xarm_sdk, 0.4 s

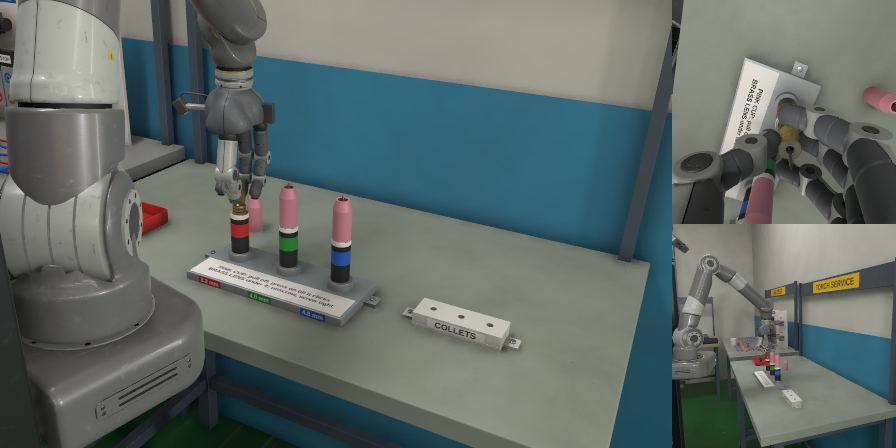R 463 207 150, 0 0 -100, 87 50 0, 14, tips 0 -14 173, 30 3 171, 0 23 181, -30 3 171. Camera -243 -601 570, 70 58 -41, 65 -76 3
arm.set_servo_cartesian([463.3, 206.8, 149.6, 179.9, -0.2, 119.8])
arm.set_gripper_position(80)
arm.move_thumb(0.0, -14.4, 173.3)
arm.move_index(30.3, 3.0, 170.9)
arm.move_middle(0.0, 23.2, 180.5)
arm.move_ring(-30.3, 2.9, 171.2)

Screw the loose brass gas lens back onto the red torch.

arm.set_servo_cartesian([464.2, 210.1, 149.4, 179.9, 0.1, 72.6])
arm.set_gripper_position(0)
arm.move_thumb(0.0, 12.3, 157.8)
arm.move_index(30.3, 3.1, 170.8)
arm.move_middle(0.0, -14.2, 165.0)
arm.move_ring(-30.3, 3.4, 170.7)
